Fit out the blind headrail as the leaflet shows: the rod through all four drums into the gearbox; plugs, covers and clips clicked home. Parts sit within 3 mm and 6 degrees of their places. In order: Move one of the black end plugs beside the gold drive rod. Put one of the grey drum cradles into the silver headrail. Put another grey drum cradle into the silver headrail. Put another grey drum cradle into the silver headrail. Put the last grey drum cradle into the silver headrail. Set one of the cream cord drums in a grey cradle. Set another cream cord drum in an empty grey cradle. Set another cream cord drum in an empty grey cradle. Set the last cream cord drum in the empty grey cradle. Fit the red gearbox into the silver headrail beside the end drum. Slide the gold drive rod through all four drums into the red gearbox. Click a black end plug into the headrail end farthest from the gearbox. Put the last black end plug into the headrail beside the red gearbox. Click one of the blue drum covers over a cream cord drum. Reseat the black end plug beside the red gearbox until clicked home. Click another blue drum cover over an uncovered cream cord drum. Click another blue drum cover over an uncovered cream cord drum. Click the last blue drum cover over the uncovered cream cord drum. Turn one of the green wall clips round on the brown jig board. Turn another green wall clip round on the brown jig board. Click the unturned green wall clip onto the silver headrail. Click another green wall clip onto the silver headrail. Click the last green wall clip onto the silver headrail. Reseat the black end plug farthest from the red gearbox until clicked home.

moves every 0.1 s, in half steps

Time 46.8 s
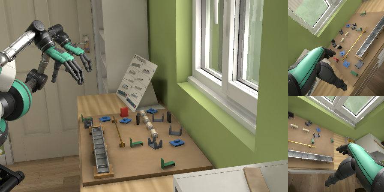C517 R421581578500600501598500480096t515488623i521606624m504606625r487607622l472604602e365565510 L410592680500600500402500520096t515512623i521394624m504394625r487393622l472396602e346612712

hold
R496490501 L497490500
R493472501499500498500e505490503 L494474502500500497500e513488500
R493454501e507478505 L491456502e516474500
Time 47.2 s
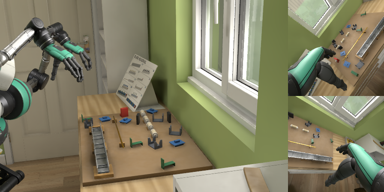C517 R421577578500600501598500480096t515488623i521606624m504606625r487607622l472604602e365564511 L409589680501600500402501520096t515512623i521394624m504394625r487393622l472396602e348612712

R494448502e501466504 L493448501e512460499
R498462501e500468503 L497458500e507460499
R507478499501500502500e503478500 L504474499501500502500e504470499
R510498497e506496498 L509494498e506488498
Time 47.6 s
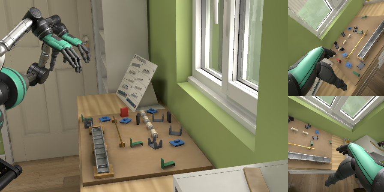C517 R420569578500600501598500480096t515488623i521606624m504606625r487607622l472604602e365557512 L409581680501600500402501520096t515512623i521394624m504394625r487393622l472396602e349603712

Le508500497
R504504499 L504504499
R500494500500500500500 L500498500500498500500
hold
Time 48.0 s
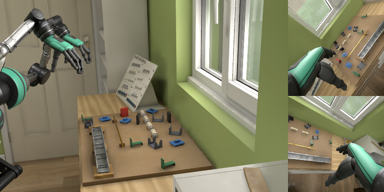C517 R421570578500600501598501480096t515488623i521606624m504606625r487607622l472604602e366558511 L410582680500600500402500519096t515512623i521394624m504394625r487393622l472396602e350604712

L497496500500500500500
B503498505
B510494514
B518489525
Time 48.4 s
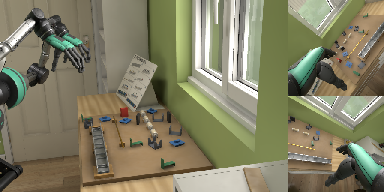C517 R423570580500600501598500482096t515488623i521606624m504606625r487607622l472604602e369558511 L409582681501600500401501517096t515512623i521394624m504394625r487393622l472396602e349604711

B524485534
B529482542
B534479549
B537478554
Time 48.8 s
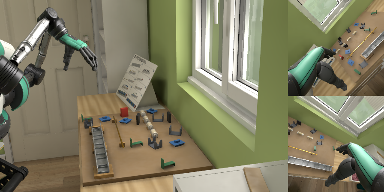C517 R435570585500600501600500495096t515488623i521606624m504606625r487607622l472604602e388558511 L408582684501600500400501504096t515512623i521394624m504394625r487393622l472396602e345604707

B539477556
B540477556
B539477554
L500500500 B535479550
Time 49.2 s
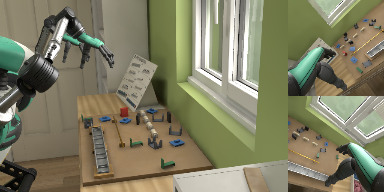C517 R450570595499600501599501511096t515488623i521606624m504606625r487607622l472604602e415558514 L407582688500600500401500488096t515512623i521394624m504394625r487393622l472396602e340604701

B530481544
B525484536
B519488527
B512493517
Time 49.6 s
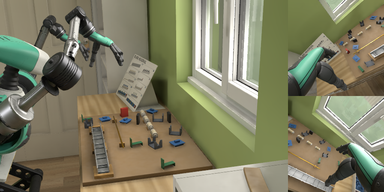C517 R457570601499600501598501521096t515488623i521606624m504606625r487607622l472604602e432558518 L405582690500600500402500478096t515512623i521394624m504394625r487393622l472396602e338604696

B505497508
hold
hold
hold
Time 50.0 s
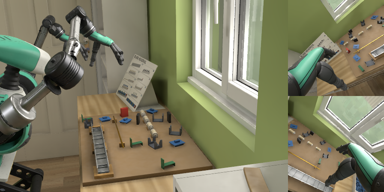C517 R456570602499600501598500522096t515488623i521606624m504606625r487607622l472604602e434558519 L404582691501600500403501478096t515512623i521394624m504394625r487393622l472396602e337604695

hold
hold
hold
hold
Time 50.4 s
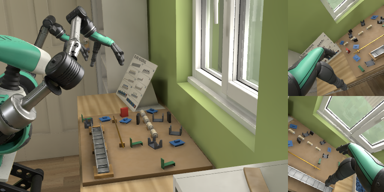C517 R457570602499600501598500522096t515488623i521606624m504606625r487607622l472604602e434558519 L405582691500600500403500478096t515512623i521394624m504394625r487393622l472396602e337604695

hold
Li499500500m500508500r500502501
Li497500500m500530494r500525500l501510505
Li495500500m501553474r501555484l504540505
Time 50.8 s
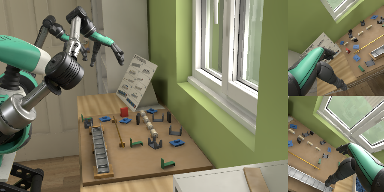C517 R457570602499600501598500522096t515488623i521606624m504606625r487607622l472604602e434558519 L405582691500600500403500478092t515512623i519394624m504416622r487410623l472402606e337604695

Li495500500m502550454r502559458l507562483
Lm502529458r502537446l506551456
Lr501512463l503523457
Lr501501485l500502475
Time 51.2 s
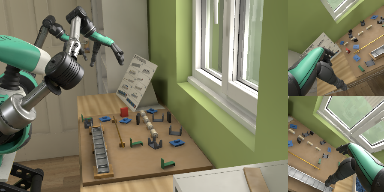C517 R457570602499600501598500522096t515488623i521606624m504606625r487607622l472604602e434558519 L405582691500600500403500478071t515512623i515395624m506456576r490460568l479462565e337604695

Lm500500498r500499497l500499494
Lm500500499r500500499l501500498
Lr500500499l501500498
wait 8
Rm500498500
Ri498500500m500481499r500489501l500498501
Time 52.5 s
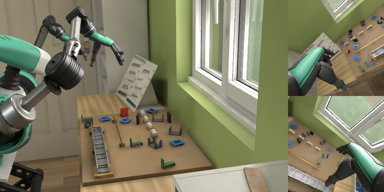C517 R457570602499600501598500522096t515488623i521606624m504605625r487606622l472604602e434558519 L405582691500600500403500478072t515512623i515395624m506456575r490460566l479461560e337604695

Ri496500500m500456485r500458494l502476507
Ri495500500m502445462r502437467l506446496
Rm502460457r503450448l507439468
Ri498500500m502483470l505462455
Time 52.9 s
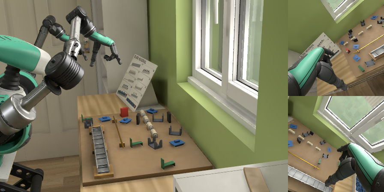C517 R457570602499600501598500521072t515488623i516604624m506545585r490540580l478541586e434558519 L405582691500600500403500478072t515512623i515395624m506456575r490460566l479461560e337604695

Rl501489465
Rm500499494l500500486
Rm500500495r500501495l501500495
Rl501501497
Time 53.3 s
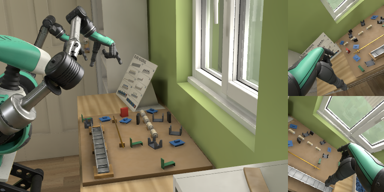C517 R457570602499600501598500521072t515488623i515606624m506544575r490540568l479538562e434558519 L405582691500600500403500478072t515512623i515395624m506456575r490460566l479461560e337604695

Rr500500498l501501499
Rr500500499l500501499
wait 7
R498502501501500502500
R495504504502498503500
R491508507503498508500e502502499
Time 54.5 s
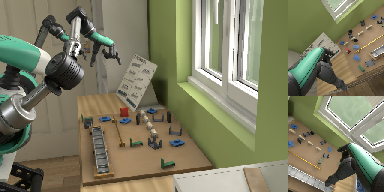C517 R456571603498600502598501522072t515488623i515606624m506544574r490540566l479539560e434558519 L405582691500600500403500478072t515512623i515395624m506456575r490460566l479461560e337604695

R487514513506496513500e500500497
R482518516508496517500e500500497
R476520519510494520500e502502496
R469522522513494526500e505506496
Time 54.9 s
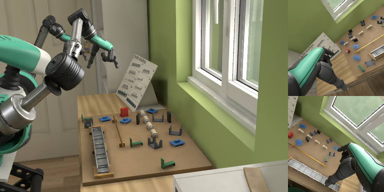C517 R452574606487599507596511526072t515488623i515606624m506544574r490540566l479539560e434559518 L405582691500600500403500478072t515512623i515395624m506456575r490460566l479461560e337604695

R464522526515494532500e505506496
R458522528516496536500e506508495
R452518530519498541500e505506493
R446514532522498547500e507508492
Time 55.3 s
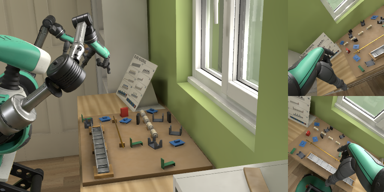C517 R442578613462591517590532531072t515488623i515606624m506544574r490540566l479539560e435560517 L405582691500600500403500478072t515512623i515395624m506456575r490460566l479461560e337604695

R445510533522500551500e507510492
R440500534523504555500e508512491
R440490534524506563500e508512491
R443476535523510568500e508512491
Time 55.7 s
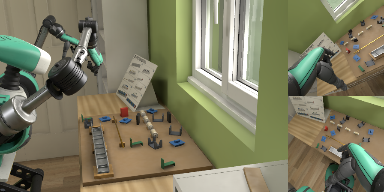C517 R429578621431565532572559537072t515488623i515606624m506544574r490540566l479539560e437562516 L405582691500600500403500478072t515512623i515395624m506456575r490460566l479461560e337604695

R450466534523514574500e508514491
R460454534521518578500e507514487
R475444533519524582500e509514488
R493432533518528588500e509514488
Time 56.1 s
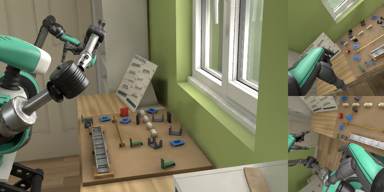C517 R420567629414514549537584540072t515488623i515606624m506544574r490540566l479539560e438564514 L405582691500600500403500478072t515512623i515395624m506456575r490460566l479461560e337604695

R515430532516530592500e510518487
R538430529512532595500e509518485
R559434527508536598500e508516484
R581442522502538600500e507514487
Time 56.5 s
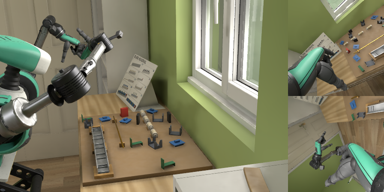C517 R428550636439456566486588545072t515488623i515606624m506544574r490540566l479539560e440567511 L405582691500600500403500478072t515512623i515395624m506456575r490460566l479461560e337604695

R596452516499538602500e504510482
R607464507498538604500e501506479
R617482500495538603500e500502480
R619498493492536603500e496498475
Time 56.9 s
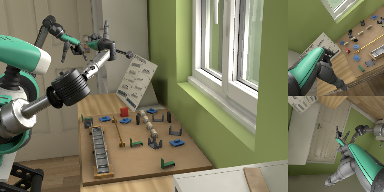C517 R453542638502435576442561554072t515488623i515606624m506544574r490540566l479539560e440568508 L405582691500600500403500478072t515512623i515395624m506456575r490460566l479461560e337604695

R618518485491536604500e497500477
R614538479489534606500e496500475
R607558471489532606500e493496475
R598574463489532603500e493494478
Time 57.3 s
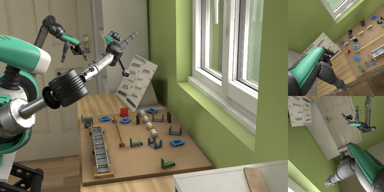C517 R479551634561466572428513568072t515488623i515606624m506544574r490540566l479539560e439567504 L405582691500600500403500478072t515512623i515395624m506456575r490460566l479461560e337604695

R589588455488534601500e496502475
R585600440486538598500e499510473
R586610422479542590500
R578612408472540578500
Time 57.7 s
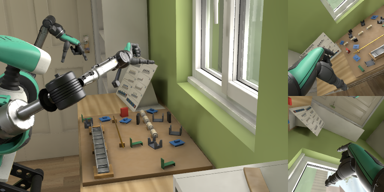C517 R498574621582526551454478586072t515488623i515606624m506544574r490540566l479539560e439569498 L405582691500600500403500478072t515512623i515395624m506456575r490460566l479461560e337604695

R563606402470534565500
R543598403469526555500
R522592406468518550500
R506584411472512548500
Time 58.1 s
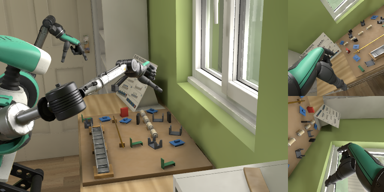C517 R507597599569568526480483597072t515488623i515606624m506544574r490540566l479539560e439575491 L405582691500600500403500478072t515512623i515395624m506456575r490460566l479461560e337604695

R494574418475508545500
R485564426476502544500
R477552432478498540500
R472544438483496536500
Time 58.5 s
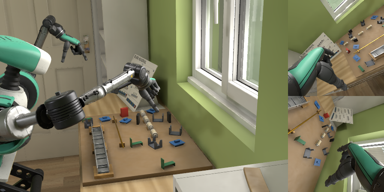C517 R503612582544589511486495599072t515488623i515606624m506544574r490540566l479539560e439580487 L405582691500600500403500478072t515512623i515395624m506456575r490460566l479461560e337604695

R471534447488496533500
R471528454490494529500
R476520460491494525500
R478514469493494521500
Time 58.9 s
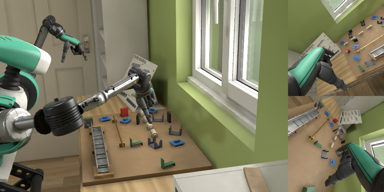C517 R496619572524597506482499598072t515488623i515606624m506544574r490540566l479539560e438583483 L405582691500600500403500478072t515512623i515395624m506456575r490460566l479461560e337604695

R481510476494496515500
R487508480494496512500
R490504487
hold
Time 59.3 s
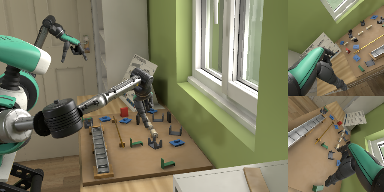C517 R493621567515599503479500598072t515488623i515606624m506544574r490540566l479539560e438584482 L405582691500600500403500478072t515512623i515395624m506456575r490460566l479461560e337604695

R499500498500500503500
hold
R500500500500500500500
hold
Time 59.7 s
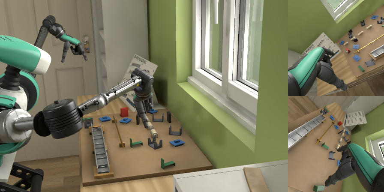C517 R492621567514599503479500598072t515488623i515606624m506544574r490540566l479539560e438584482 L405582691500600500403500478072t515512623i515395624m506456575r490460566l479461560e337604695

R500498500
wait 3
L500500500
L501502502
L504504502497500500500
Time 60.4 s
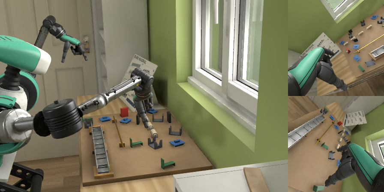C517 R492621567515599503480500598072t515488623i515606624m506544574r490540566l479539560e438584482 L405582691500600500403500478072t515512623i515395624m506456575r490460566l479461560e337604695

L507506502
L510508503496500498500
L512512503493500498500
L515516503493498498500e507516499
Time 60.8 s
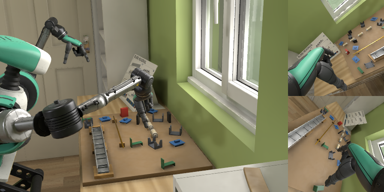C517 R492621567515599503479500598072t515488623i515606624m506544574r490540566l479539560e438584482 L407584691501600496403500477072t515512623i515395624m506456575r490460566l479461560e337605695

L518518504493498498500e508518501
L522520503492500496500e510518500
L527522502490502497500e510518500
L532524498489502496500e513520500
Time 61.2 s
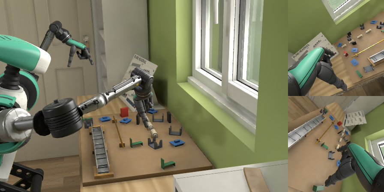C517 R492620567515599503480500598072t515488623i515606624m506544574r490540566l479539560e438584482 L413589691503599490402501478072t515512623i515395624m506456575r490460566l479461560e339609695

L535528496488502497500e516522500
L542528492488502497500e518522501
L547528488489504496500e523522500
L548530483489506496500e527524499
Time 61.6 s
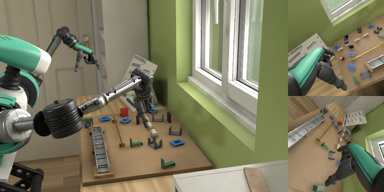C517 R493621567515599503480500598072t515488623i515606624m506544574r490540566l479539560e438584482 L422595689505598481402501480072t515512623i515395624m506456575r490460566l479461560e343613695

L553528476488506494500e530522499
L558528470486506496500e537522499
L563528463488508497500e542520498
L565524456491510495500e546516497
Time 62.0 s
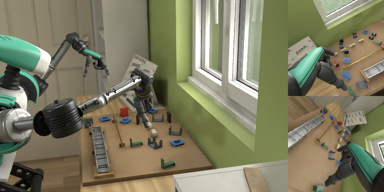C517 R493621567515599503480500598072t515488623i515606624m506544574r490540566l479539560e438584482 L435601681505596472401501486072t515512623i515395624m506456575r490460566l479461560e350617695

L566522448492512496500e546514497
L567520440493514498500e550510496
L568518434495514497500e552504495
L565516428496514495500e549500494
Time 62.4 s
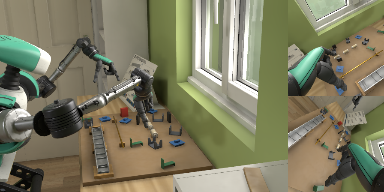C517 R493621567515599503480500598072t515488623i515606624m506544574r490540566l479539560e438584482 L449605668504595468400503496072t515512623i515395624m506456575r490460566l479461560e361618694

L562514423499514496500e549492494
L559512420502514496500e549486492
L554512419503514498500e547482491
L548512419506514498500e547474491
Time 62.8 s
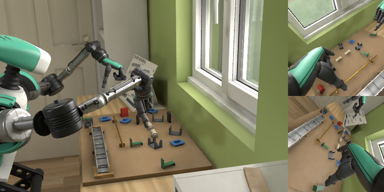C517 R493621567515599503480500598072t515488623i515606624m506544574r490540566l479539560e438584482 L461607651501595470400504507072t515512623i515395624m506456575r490460566l479461560e372615693

L544514420509514498500e544470491
L541514422510514497500e543466489
L535514429512512496500e537462489
L529516436513510497500e534462488
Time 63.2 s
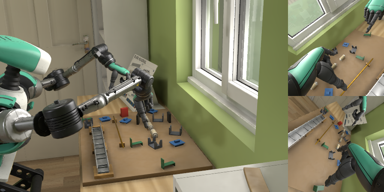C517 R493621567515599503480500598072t515488623i515606624m506544574r490540566l479539560e438584482 L469611636500598479402504517072t515512623i515395624m506456575r490460566l479461560e382608690

L525514442514508499500e533458487
L523518451516508498500e526458487
L519518460516508498500e523458487
L516518469516506498500e516454488
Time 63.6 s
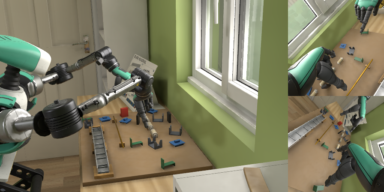C517 R492621567515599503479500598072t515488623i515606624m506544574r490540566l479539560e438584482 L474615626500600490403502523072t515512623i515395624m506456575r490460566l479461560e388599687

L516518475516502498500e516460488
L515514483518502496500e511460489
L513518490516502498500e510466490
L512510496515500496500e501460492
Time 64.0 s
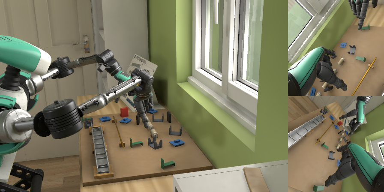C517 R493621567515599503479500598072t515488623i515606624m506544574r490540566l479539560e438584482 L477618624501600502403501525072t515512623i515395624m506456575r490460566l479461560e390591685

L508510501513500497500e503466490
L507506502512500499500e503468490
L507510505510500500500
L507506505509500498500e502480496
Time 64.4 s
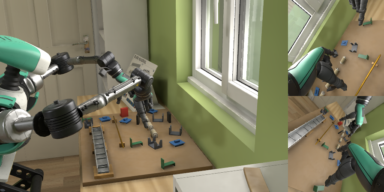C517 R492621567515599503479500598072t515488623i515606624m506544574r490540566l479539560e438584482 L479620625502599511403500525072t515512623i515395624m506456575r490460566l479461560e391585683

L505504506508498497500e496480495
L501502504506498498500e498486497
L500502503e502492496
hold
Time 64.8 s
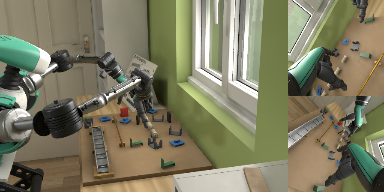C517 R492621567515599503480500598072t515488623i515606624m506544574r490540566l479539560e438584482 L480621626503599514403500524072t515512623i515395624m506456575r490460566l479461560e391582682

hold
hold
L500498500
hold
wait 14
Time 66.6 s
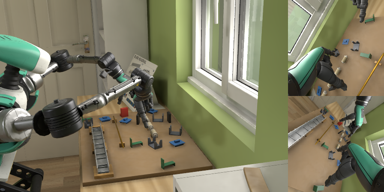C517 R493621567515599503480500598072t515488623i515606624m506544574r490540566l479539560e438584482 L480621626503599514403500524072t515512623i515395624m506456575r490460566l479461560e391581682

R485500481t500505501i500495501 L522500505502500499500t500495502i500511502
R468500459t500511502i500490502 L549500510504500499500t500489502i500517502
R453498438t500511501i500488501 L574500513507502499500i500515501
R445498421t500512500i500487500 L593498518509502498500t500488500i500504500
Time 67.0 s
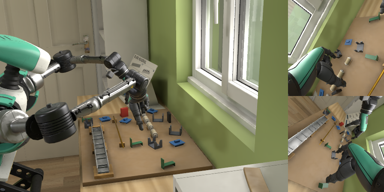C517 R487621560515599503480500598057t515497625i515596626m506544574r490540566l479539560e433585474 L489621628504599517403499524054t515503625i515410626m506456575r490460566l479461560e396582678

R443498402t500504501i500495501l500500499 L608500524509500495500t500495500i500499500e561502444
R450500389t501522500i501479500m500500498r500500498l500500498e427522420 L618504527509500495500t500490501i501513500m500500498r500500499l500499498e564504432
R474508380t500503500i500498500m501500500r499500500l500500499e432524434 L621520527511500494500t500500499i500501500m500500499r500499500l500500499e568514421
R501516385t500497499m500500501r500500501l500500501e447522452 L615538526511500494500t500499499i500500499r500500501
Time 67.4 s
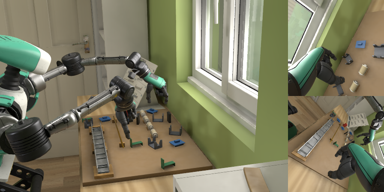C517 R477621538516599504480500598032t516514625i516578626m506544573r490540565l479539559e419590458 L513622633505597523403499525041t515494625i515418626m506456573r490460565l479461559e410583663

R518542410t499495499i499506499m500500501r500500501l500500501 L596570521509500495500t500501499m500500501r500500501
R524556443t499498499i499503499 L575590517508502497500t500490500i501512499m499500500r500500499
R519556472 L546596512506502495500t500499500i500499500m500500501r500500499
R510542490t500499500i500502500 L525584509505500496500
